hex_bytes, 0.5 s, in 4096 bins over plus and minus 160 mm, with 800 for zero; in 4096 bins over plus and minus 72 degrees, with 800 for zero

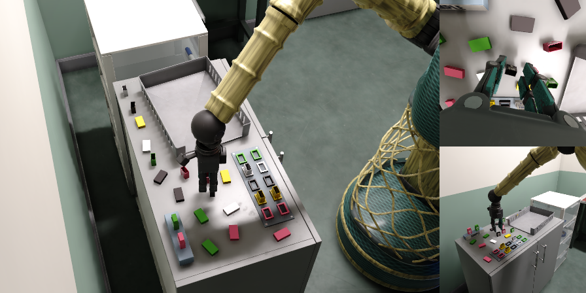R -13 1198 846, -1 100 0, -7 0 100, 36. Base. Camera 1264, 1 78 63, 100 -2 0

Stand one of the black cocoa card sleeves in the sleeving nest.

8017FB9768037FF81CAD3800800800
